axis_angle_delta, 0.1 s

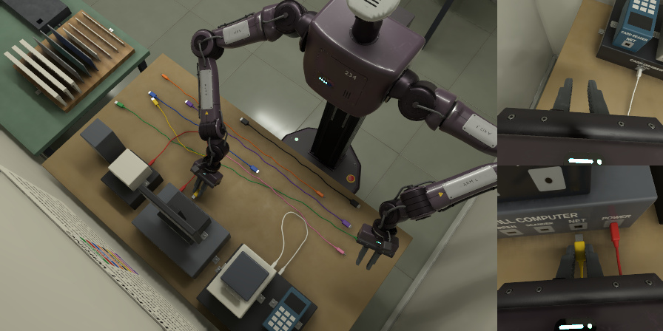R 600 -216 35, 64 0 -77, 0 -100 0, 15. L 471 392 222, 63 16 -76, 26 -97 1, 23. Base. Camera 807 233 1475, -27 -24 -93, -64 77 -1

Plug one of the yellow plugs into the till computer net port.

right position: 0.6 0.0 0.1; gripper: 0.0
left position: 0.0 0.0 0.0
base: 0.0 0.0 0.0
